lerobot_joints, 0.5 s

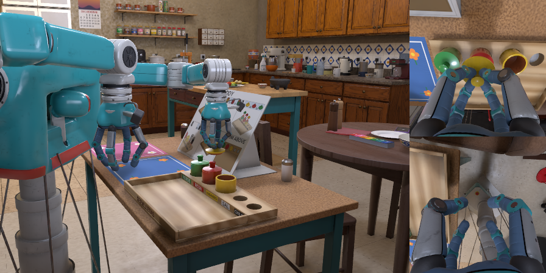R joints 93 77 -77 131 -77 83 73, 350 -247 960, 1 1 -100, -100 0 -1, 43, tips 0 -28 123, 28 0 123, 0 28 123, -29 0 123. L joints 83 35 -63 83 -94 97 56, 509 108 919, -1 0 -100, 99 -13 -1, 10, tips 0 12 123, 12 0 123, 0 -12 123, -12 0 123. Torso joints 383. Base. Camera 631 -985 1183, -14 97 -21, 99 14 1
{"right_j1.pos": 92.6, "right_j2.pos": 76.9, "right_j3.pos": -77.0, "right_j4.pos": 131.1, "right_j5.pos": -76.6, "right_j6.pos": 82.6, "right_j7.pos": 73.0, "right_grip.pos": 34, "right_thumb_x.pos": 0.0, "right_thumb_y.pos": -28.3, "right_thumb_z.pos": 123.0, "right_index_x.pos": 28.3, "right_index_y.pos": 0.0, "right_index_z.pos": 123.0, "right_middle_x.pos": 0.0, "right_middle_y.pos": 28.4, "right_middle_z.pos": 123.0, "right_ring_x.pos": -28.7, "right_ring_y.pos": 0.0, "right_ring_z.pos": 123.5, "left_j1.pos": 83.4, "left_j2.pos": 34.8, "left_j3.pos": -63.4, "left_j4.pos": 82.6, "left_j5.pos": -94.1, "left_j6.pos": 97.0, "left_j7.pos": 56.0, "left_grip.pos": 8, "left_thumb_x.pos": 0.0, "left_thumb_y.pos": 11.9, "left_thumb_z.pos": 122.6, "left_index_x.pos": 12.1, "left_index_y.pos": 0.0, "left_index_z.pos": 122.9, "left_middle_x.pos": 0.0, "left_middle_y.pos": -12.0, "left_middle_z.pos": 123.3, "left_ring_x.pos": -11.8, "left_ring_y.pos": 0.0, "left_ring_z.pos": 123.3, "t1.pos": 383.4, "forward.pos": 0.0, "left.pos": 0.0, "turn_left.pos": 0.0}

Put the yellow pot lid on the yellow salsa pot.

{"right_j1.pos": 92.6, "right_j2.pos": 76.9, "right_j3.pos": -77.0, "right_j4.pos": 131.1, "right_j5.pos": -76.6, "right_j6.pos": 82.6, "right_j7.pos": 73.0, "right_grip.pos": 34, "right_thumb_x.pos": 0.0, "right_thumb_y.pos": -28.2, "right_thumb_z.pos": 122.9, "right_index_x.pos": 28.6, "right_index_y.pos": 0.0, "right_index_z.pos": 123.1, "right_middle_x.pos": 0.0, "right_middle_y.pos": 28.5, "right_middle_z.pos": 123.0, "right_ring_x.pos": -28.8, "right_ring_y.pos": 0.0, "right_ring_z.pos": 123.5, "left_j1.pos": 88.5, "left_j2.pos": 17.6, "left_j3.pos": -66.5, "left_j4.pos": 56.9, "left_j5.pos": -96.7, "left_j6.pos": 93.2, "left_j7.pos": 47.3, "left_grip.pos": 0, "left_thumb_x.pos": 0.0, "left_thumb_y.pos": 1.2, "left_thumb_z.pos": 116.5, "left_index_x.pos": -3.8, "left_index_y.pos": 0.0, "left_index_z.pos": 113.8, "left_middle_x.pos": 0.0, "left_middle_y.pos": 5.0, "left_middle_z.pos": 113.2, "left_ring_x.pos": 5.2, "left_ring_y.pos": 0.0, "left_ring_z.pos": 113.2, "t1.pos": 383.4, "forward.pos": 0.0, "left.pos": 0.0, "turn_left.pos": 0.0}
